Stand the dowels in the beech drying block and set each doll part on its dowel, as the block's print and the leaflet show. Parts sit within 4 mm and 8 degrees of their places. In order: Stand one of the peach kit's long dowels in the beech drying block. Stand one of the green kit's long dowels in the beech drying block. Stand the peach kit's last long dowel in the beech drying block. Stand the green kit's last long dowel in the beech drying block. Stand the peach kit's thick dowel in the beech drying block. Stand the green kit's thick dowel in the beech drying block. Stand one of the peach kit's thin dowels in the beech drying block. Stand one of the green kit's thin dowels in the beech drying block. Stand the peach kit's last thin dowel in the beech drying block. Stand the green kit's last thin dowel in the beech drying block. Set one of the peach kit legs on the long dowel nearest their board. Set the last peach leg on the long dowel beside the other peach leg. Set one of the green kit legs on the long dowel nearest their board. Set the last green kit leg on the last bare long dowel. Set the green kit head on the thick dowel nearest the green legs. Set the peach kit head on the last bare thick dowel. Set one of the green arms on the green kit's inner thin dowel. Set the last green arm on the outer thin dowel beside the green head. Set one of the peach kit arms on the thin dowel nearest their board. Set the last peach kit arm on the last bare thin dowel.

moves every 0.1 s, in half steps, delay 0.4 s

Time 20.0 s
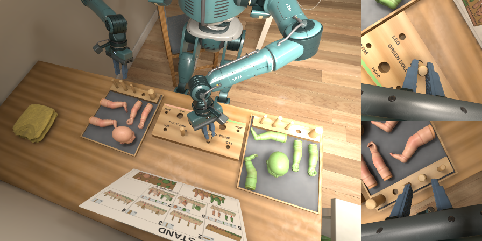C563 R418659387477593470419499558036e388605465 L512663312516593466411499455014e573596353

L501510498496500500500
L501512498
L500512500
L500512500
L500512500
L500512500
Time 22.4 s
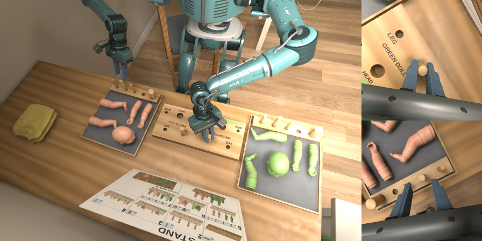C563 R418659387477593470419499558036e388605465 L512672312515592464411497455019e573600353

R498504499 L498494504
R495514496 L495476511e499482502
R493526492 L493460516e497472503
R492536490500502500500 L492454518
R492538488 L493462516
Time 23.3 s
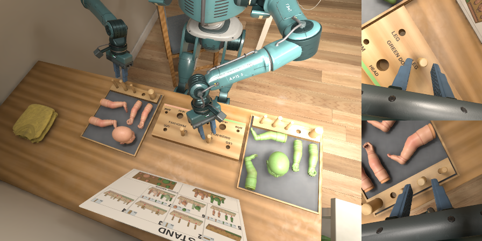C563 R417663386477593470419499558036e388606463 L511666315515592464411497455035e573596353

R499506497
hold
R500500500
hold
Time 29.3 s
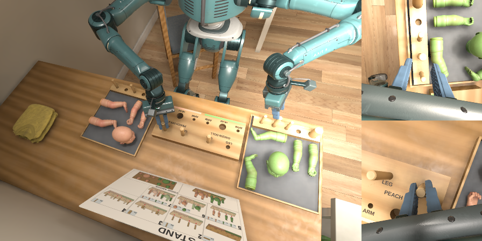C563 R466672327505592461402498482015e417612406 L577659331530593478445498417035e627596375

hold
hold
hold
R500496500 L500502500
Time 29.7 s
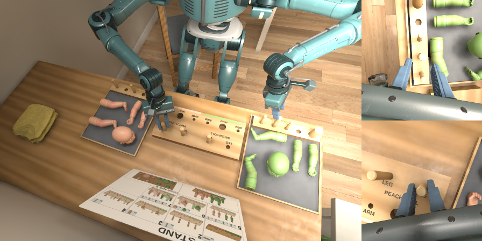C563 R467672327505592461402498482026e417612406 L577659331530593478445498417035e627596375

R499482508e494480504 L503510497
R497464516e487472509 L507522494
R495456520502500501500 L512532492
R496460518 L512538492
R500476511 L510536492
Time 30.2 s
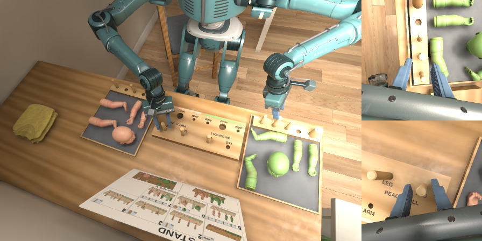C563 R467672327506592460402498482036e417612406 L577659331530593478445498417035e627596375

L510532492
R500500500 L507524494
L506516496
L503508499
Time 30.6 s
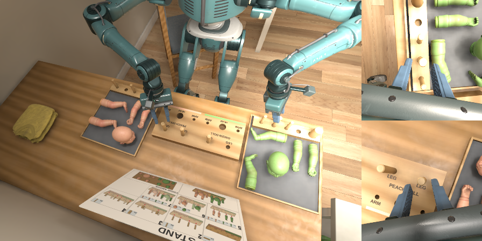C563 R466664331505592461402498481036e414606409 L579665329531593478445499417035e627598375

hold
hold
L500500500500500500464
hold
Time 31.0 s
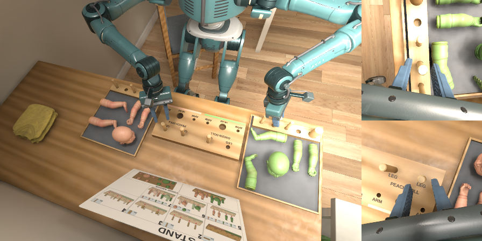C563 R466663331505592461402498482036e414606409 L580671328531593478445498417035e628600374

hold
hold
hold
hold
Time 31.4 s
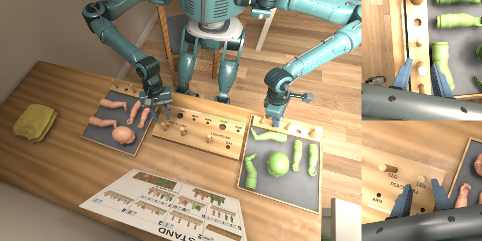C563 R466663331505592461402498481036e414606409 L581671328530593478445498417030e628600374

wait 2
R493496521500502500512 L500484500e501488503
R486492546500506500500 L498466499
R478486567500510500500 L485448495500494500500
R475480581500512500500 L467442485500488500500
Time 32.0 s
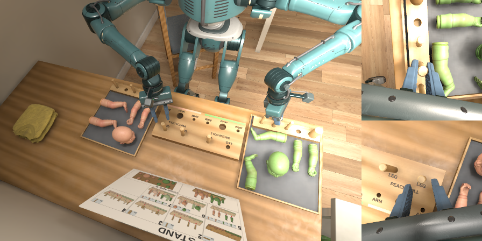C563 R466663331505592461402498481036e414606409 L581671328530593478445498417015e628600374

R471478592501514498500 L442444474500482500500
R470476601501516498500 L420450464500476500500
R467478602503518499500 L408464461500472500500
R467484602503518499500 L403476458500470500500e390478446
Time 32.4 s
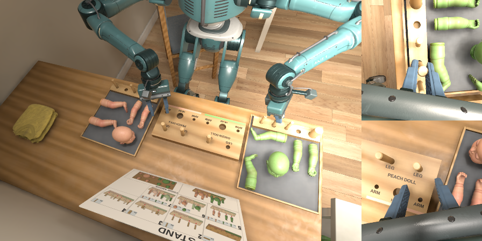C563 R464662338504592461401498484048e409604414 L580666328530593478445498416015e627597374

R468500591503518499500 L401488457500472500500e386484455
R471516575503518499500 L399498457499472502500
R481530542503514499500 L403514456499472502500
R491536511 L413526460499474502500
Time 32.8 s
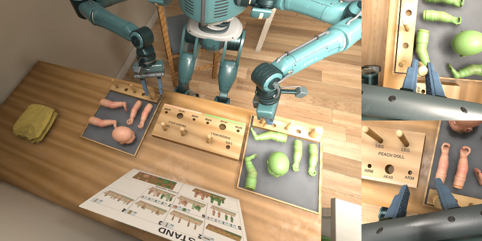C563 R458657358500592460400498495048e398602429 L566655322533593483458499409015e611592364

R496524498502502501500 L434538470500480500500
L456542480498486499500
L481538489497492501500
L496528494
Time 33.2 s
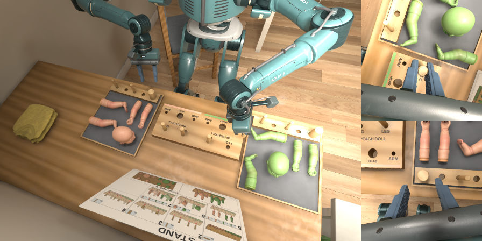C563 R451658376496592461400499509048e393603441 L542653312536593493482500402015e585592355

L501514498
hold
hold
hold
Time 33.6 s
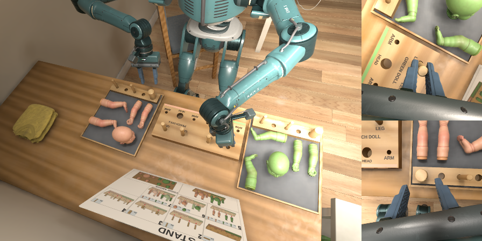C563 R451662376495592462401499510048e393605440 L531661307536593497494499400015e571598353

L503504499
L503508499
L500510500
L500512500
L500512500
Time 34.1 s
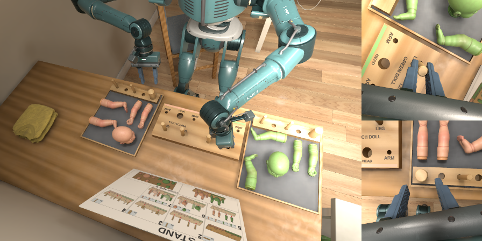C563 R451661376495592462401499510048e393605440 L531663307536593497494499400015e571599353

L500512500
L500510500
L500510500498500499500
L500514500
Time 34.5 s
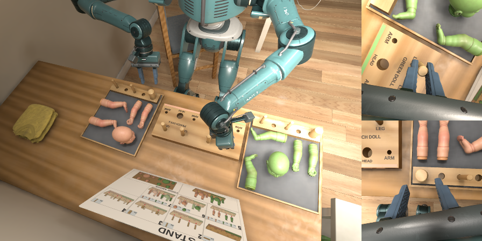C563 R451661376495592462401499510048e393605440 L532665307536593497494499400015e571600353

L500514500
L500512500
L500512500
L500512500e499498502
